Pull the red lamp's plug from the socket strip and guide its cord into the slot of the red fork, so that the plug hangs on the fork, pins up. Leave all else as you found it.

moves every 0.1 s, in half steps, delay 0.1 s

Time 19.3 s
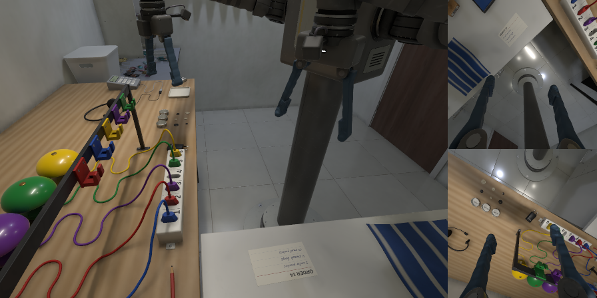C535 R454557424500600500571500430124e465493506 L544558355500600500429500570124e617510319

hold
R513500484498504504500
R531502462495510506500
R549506433492516512500
R561512414490520515484
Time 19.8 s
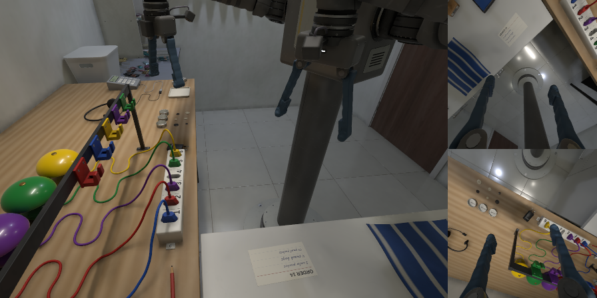C535 R458558418496600498567501426124e466492503 L544558355500600500429500570124e617510319

R564518400487522516500
R564524396487524516480
R556530394487526518500
R550536391487526518477
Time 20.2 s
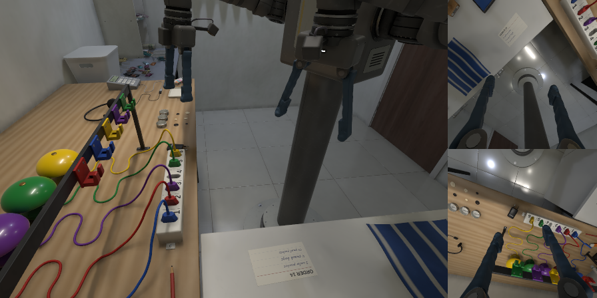C535 R469562399485599493555502416089e470490487 L544558355500600500429500570124e617510319

R543544392485524517500
R539550392485524517477
R532556393485524517500
R524560394487524518485
